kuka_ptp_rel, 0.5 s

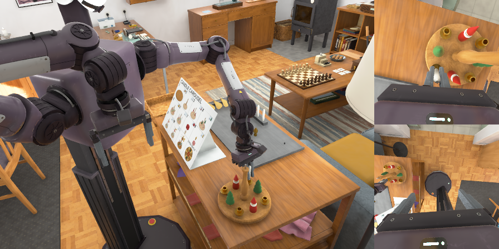R joints 164 47 -116 138 -75 54 -154, 292 -164 1242, 0 0 -100, -50 -87 0, 110. L joints 81 54 -114 98 -45 -12 -80, 490 235 857, 22 -13 -97, -50 -87 0, 11. Torso joints 813. Base. Camera 690 -515 1651, -43 70 -57, 88 47 -9

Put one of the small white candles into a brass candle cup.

R: PTP_REL {A1 0.11, A2 0.12, A3 0.10, A4 0.16, A5 -0.02, A6 0.09, A7 0.10}
L: PTP_REL {A1 0.03, A2 0.09, A3 -0.02, A4 0.19, A5 0.01, A6 -0.14, A7 0.03}
L: GRIP(24.4)
